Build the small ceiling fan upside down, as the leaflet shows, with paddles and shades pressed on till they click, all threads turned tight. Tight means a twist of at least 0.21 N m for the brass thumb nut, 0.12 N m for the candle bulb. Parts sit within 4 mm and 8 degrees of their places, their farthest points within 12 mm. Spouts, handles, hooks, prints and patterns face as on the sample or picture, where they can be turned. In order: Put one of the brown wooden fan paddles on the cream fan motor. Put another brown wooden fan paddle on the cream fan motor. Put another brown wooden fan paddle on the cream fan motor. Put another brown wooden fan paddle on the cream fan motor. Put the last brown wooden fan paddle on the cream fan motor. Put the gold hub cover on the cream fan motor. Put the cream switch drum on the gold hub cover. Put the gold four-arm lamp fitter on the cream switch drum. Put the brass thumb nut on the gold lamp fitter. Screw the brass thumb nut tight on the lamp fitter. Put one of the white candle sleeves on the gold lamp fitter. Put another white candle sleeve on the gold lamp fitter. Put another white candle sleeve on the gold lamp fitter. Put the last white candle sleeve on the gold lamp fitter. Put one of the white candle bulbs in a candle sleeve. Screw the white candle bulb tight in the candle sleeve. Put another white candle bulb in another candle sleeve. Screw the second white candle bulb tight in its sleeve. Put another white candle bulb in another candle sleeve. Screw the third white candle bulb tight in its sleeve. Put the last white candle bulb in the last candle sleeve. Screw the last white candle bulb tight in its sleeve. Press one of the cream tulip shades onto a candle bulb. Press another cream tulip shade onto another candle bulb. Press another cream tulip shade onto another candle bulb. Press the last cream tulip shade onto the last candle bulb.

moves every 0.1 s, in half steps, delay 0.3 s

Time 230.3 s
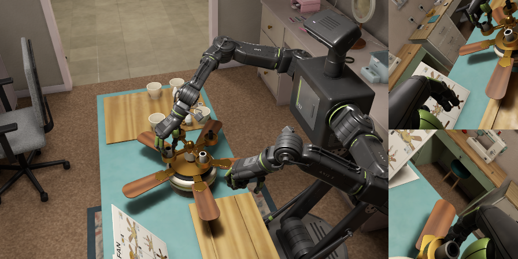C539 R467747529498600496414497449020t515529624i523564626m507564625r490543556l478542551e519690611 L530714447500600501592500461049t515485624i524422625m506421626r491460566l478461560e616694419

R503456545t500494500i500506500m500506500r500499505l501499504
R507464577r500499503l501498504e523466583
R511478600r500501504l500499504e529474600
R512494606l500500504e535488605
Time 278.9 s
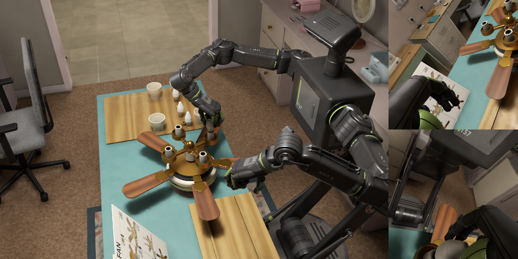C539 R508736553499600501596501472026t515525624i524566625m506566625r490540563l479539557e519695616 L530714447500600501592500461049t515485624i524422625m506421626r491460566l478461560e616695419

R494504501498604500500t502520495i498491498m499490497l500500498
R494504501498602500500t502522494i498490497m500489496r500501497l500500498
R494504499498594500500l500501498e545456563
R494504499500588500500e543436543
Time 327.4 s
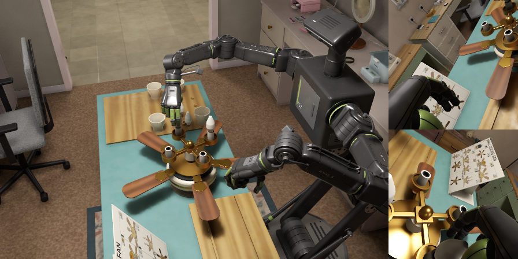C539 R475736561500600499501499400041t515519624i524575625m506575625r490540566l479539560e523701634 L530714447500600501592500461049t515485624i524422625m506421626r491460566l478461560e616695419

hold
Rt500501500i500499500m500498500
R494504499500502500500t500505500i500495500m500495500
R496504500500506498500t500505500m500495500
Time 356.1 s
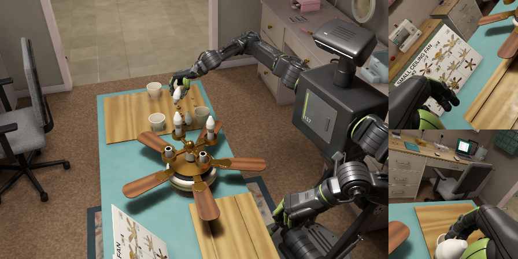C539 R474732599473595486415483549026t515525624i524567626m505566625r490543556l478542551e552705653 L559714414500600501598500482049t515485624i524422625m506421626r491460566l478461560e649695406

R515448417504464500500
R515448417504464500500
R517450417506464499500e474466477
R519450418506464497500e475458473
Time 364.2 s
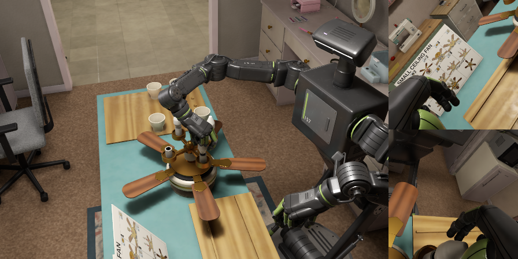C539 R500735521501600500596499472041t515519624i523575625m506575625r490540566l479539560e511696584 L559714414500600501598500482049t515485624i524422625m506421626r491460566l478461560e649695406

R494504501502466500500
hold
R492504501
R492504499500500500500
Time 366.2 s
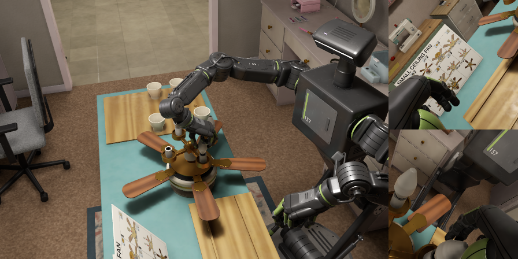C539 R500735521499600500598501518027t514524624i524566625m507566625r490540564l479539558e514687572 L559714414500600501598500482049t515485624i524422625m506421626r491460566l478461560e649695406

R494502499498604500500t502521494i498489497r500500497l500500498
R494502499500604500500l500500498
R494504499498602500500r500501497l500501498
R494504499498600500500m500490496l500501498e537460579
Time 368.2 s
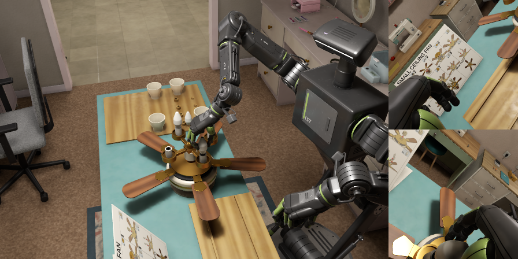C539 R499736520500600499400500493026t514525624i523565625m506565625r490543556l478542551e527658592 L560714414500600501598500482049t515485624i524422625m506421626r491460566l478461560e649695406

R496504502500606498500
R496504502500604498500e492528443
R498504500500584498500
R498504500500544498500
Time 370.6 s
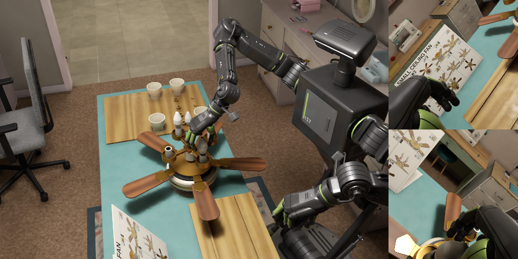C539 R499736520500600500408500462041t515519624i524575625m506575625r490541565l478540558e523667603 L559713414500600501598500482049t515485624i524422625m506421626r491460566l478461560e649695406

R496504502500422498500e490562533
R494504501498420500500e481582522
R494504501500418500500e479584508
R496504502500410500500e476578483
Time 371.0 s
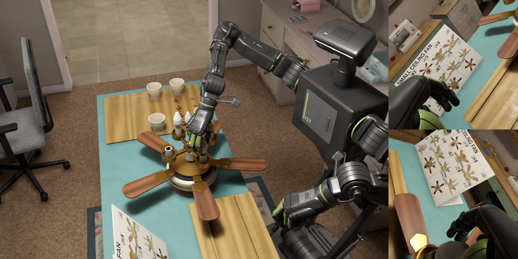C539 R500736520500600500449500414041t515519624i524575625m506575625r490540566l478539559e523676614 L560714414500600501598500482049t515485624i524422625m506421626r491460566l478461560e649695406

R498504502500402500500
R496502502498396500500
R496502500498394502500
R498504500500394502500
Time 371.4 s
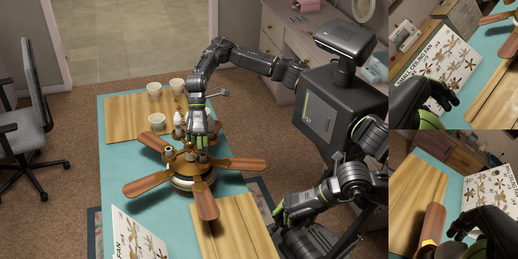C539 R500736520500600500508500400041t515519624i524575625m506575625r490540566l479539560e517694613 L559713414500600501598500482049t515485624i524422625m506421626r491460566l478461560e649695406

R496504502502394500500e488488412
R494504501502394500500
R494502501502394502500e500482413
R496504502502404502500e506468430
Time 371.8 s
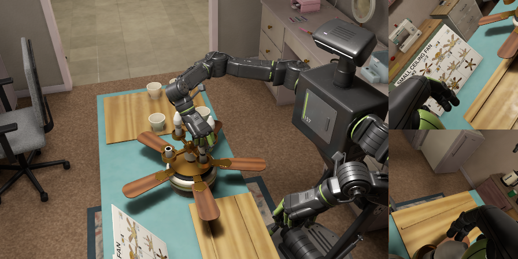C539 R500736520500600499576500435041t515519624i524575625m506575625r490540566l479539560e512700596 L559714414500600501598500482049t515485624i524422625m506421626r491460566l478461560e649695406

R494502501502412502500e514438443
R492502501502426502500e519426456
R492502501500460500500e512450481
R494504501500488500500e504476504
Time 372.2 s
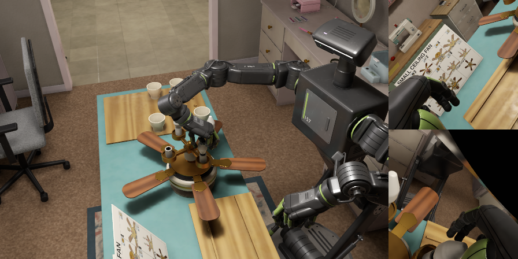C539 R500736520500600499599500514041t515519624i524575625m506575625r490540566l479539560e512693572 L559714414500600501598500482049t515485624i524422625m506421626r491460566l478461560e649695406

hold
hold
hold
hold
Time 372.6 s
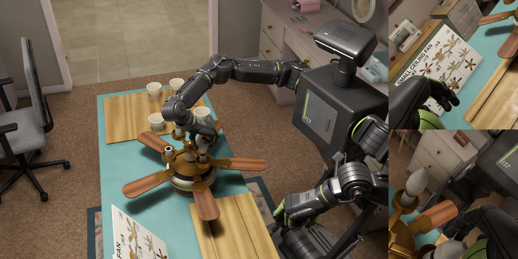C539 R500736521500600500592501539041t515519624i524575625m506575625r490540566l479539560e514687568 L560713414500600501598500482049t515485624i524422625m506421626r491460566l478461560e649695406

hold
hold
hold
R492504499500504498500t500502500i500498500m500498500
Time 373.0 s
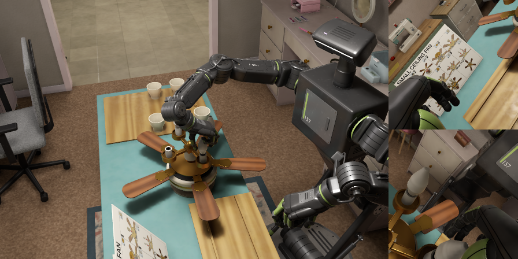C539 R500736521499600500592501539041t515519624i524575625m506575625r490540566l479539560e514687568 L559714414500600501598500482049t515485624i524422625m506421626r491460566l478461560e649695406

R492502499500508498500t500505500i500496500m500495500
R494502499i500496500
R494502499500504500500t500504500i500496500m500495500
R494504499500504500500t500501500i500496500m500495500
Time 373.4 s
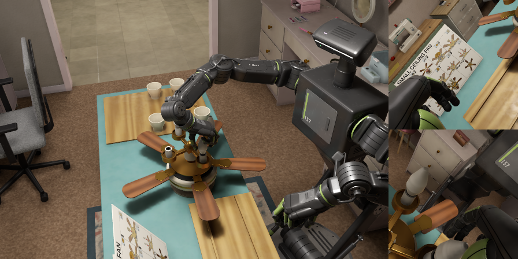C539 R500736521500600500593500537039t515520624i523574625m506574625r490540566l479539560e514688568 L560714414500600501598500482049t515485624i524422626m506421626r491460566l478461560e649695406

Rt500499500i500496500m500495500
R496504502500502500500i500496500m500495500
R494502501500506500500t501502500i500501500m501500500
R494502499500516500500t501511498i500498499m500498499r500501498l500501499
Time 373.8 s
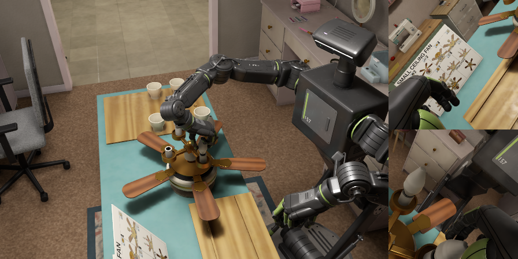C539 R500736521500600500594500534030t515523624i524568625m506567625r490540566l479539560e514688569 L560714414500600501598500482049t515485624i524422625m506421626r491460566l478461560e649695406

R494504499500528500500t502519495i499494498m500494497r500500497l500500497
R494504499500558500500t502522494i499490498m499490496r500500497l501500497e496488556
R496504500500586500500t503518495i499492498r500500497l501500497
R496504500500600500500t502513497i499494499m500493498r500500497l501501497e500484605
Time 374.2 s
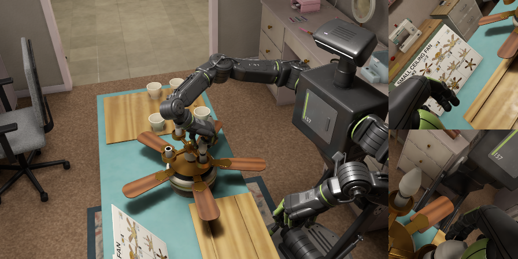C539 R500736521500600500597500526028t514524624i524567625m506567625r490540565l479539559e514688570 L560714414500600501598500482049t515485624i524422625m506421626r491460566l478461560e649695406

R496504500498604498500t502515496i499493498m500492497r500500497e505494617
R496504500498606500500t502518495i499492498r500500497l500500498
R496504500498604500500t503520494i499491497m500490496r500500497l500500498
R496504500500604500500l500500498
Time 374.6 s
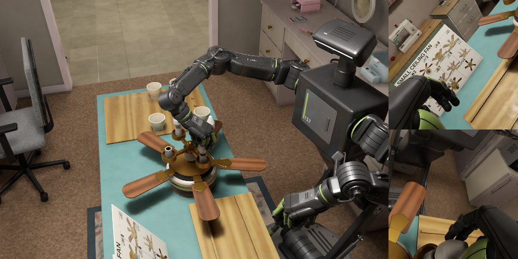C539 R500736521499600501593501463026t514525624i524567625m506566625r490540561l479540555e513687583 L559713414500600501598500482049t515485624i524422625m506421626r491460566l478461560e649695406

R494504499500602500500r500501498l500501498e537462587
R496504500498596500500i498492498
R496502500498590500500e541438545
R496502500498582500500r499501499l500501499
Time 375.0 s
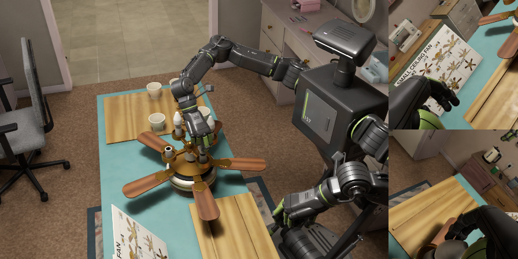C539 R500736520500600501531501405026t515525624i524566625m507566625r490540558l479540552e518683608 L560713414500600501598500482049t515485624i524422625m506421626r491460566l478461560e649695406

R496502500498572500500
R494502499500568500500e544408481
R494502499500566500500r500502499
R494504499500564500500e538424462
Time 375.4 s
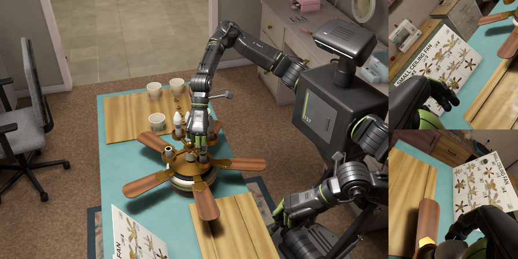C539 R500736520500600499477499403026t514525624i523566625m507566625r490541557l478541551e523674613 L560714414500600501598500482049t515485624i524422625m506421626r491460566l478461560e649695406

R494504499500562500500e519464476
R494504499502566500500e502492482
R494504499502582500500e483512474
R494504499502598500500e470524458
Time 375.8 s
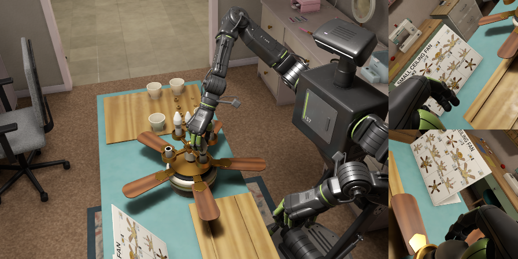C539 R500736520500600499431499428026t514525624i523566625m507566625r490543556l478542551e531657605 L560713414500600501598500482049t515485624i524422625m506421626r491460566l478461560e649695406

R494504499500604500500
R494504499502604500500
R494504499502604500500
R494504499502606500500
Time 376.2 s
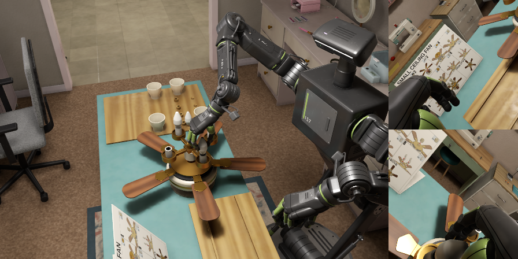C539 R499736521500600498401500487026t514525624i523566625m507566625r490543556l478542551e526661595 L559714414500600501598500482049t515485624i524422625m506421626r491460566l478461560e649695406

R494504501502606500500
R494504501502604498500t505520495e507504420
R494504499502604498500
R496504500502594498500
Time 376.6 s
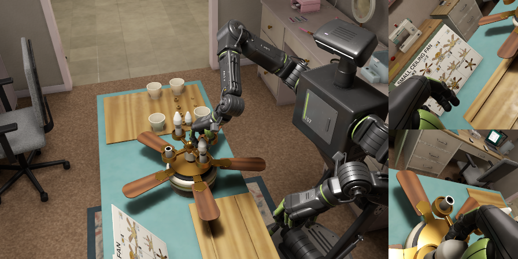C539 R499736521499600499420500560026t514525624i523566625m507566625r490543556l478542551e525660575 L560713414500600501598500482049t515485624i524422625m506421626r491460566l478461560e649695406

R496504500502558498500
hold
hold
R496502500500500500500t504520495m499491497
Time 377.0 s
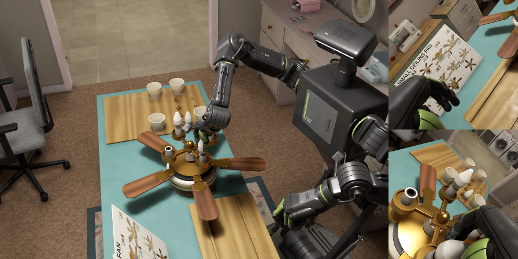C539 R499736521499600500471500596026t515525624i523566625m507566625r490543556l478542551e525665563 L559714414500600501598500482049t515485624i524422625m506421626r491460566l478461560e649695406

R494504499500496500500t502510498i500496499m499496498
R494504499500492498500t500499500i500501500m501500500
R496502500500488498500t500498500i500502500m501502500
R494504499500478498500t500496500i500504500m501504500
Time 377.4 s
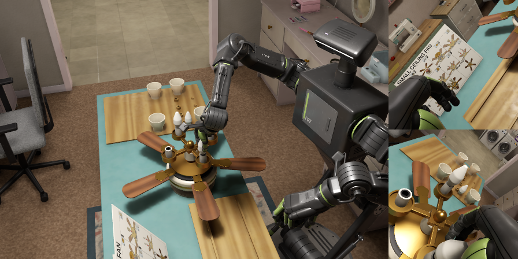C539 R499736521499600500472500596026t515525624i523566625m506566625r490543556l478542551e525665563 L560714414500600501598500482049t515485624i524422625m506421626r491460566l478461560e649695406

R494504499500444498500t500495500i500507500m500508500r500498502l500499501e511472531
R496502500500412500500t500495500m500508500r500499504l500499503
R500502500500398500500t500498500m499504500r500497505l501497504
R498502500500396500500r500499506l501499505e504478587
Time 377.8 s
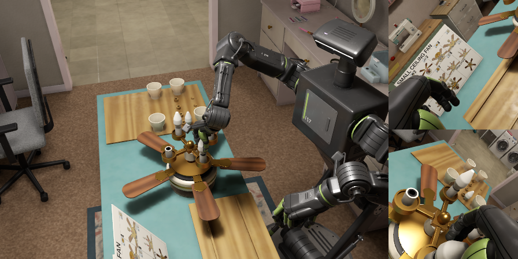C539 R499737521499600500450500587035t515520624i524571625m507571625r490542556l478541551e525663566 L559714414500600501598500482049t515485624i524422625m506421626r491460566l478461560e649695406

R496502500500394500500r500500504
R496504500500394500500r500501503l500500502
R496504500500396498500r500500502l500500502e502516607
R498504498500396498500r500500502e498536608
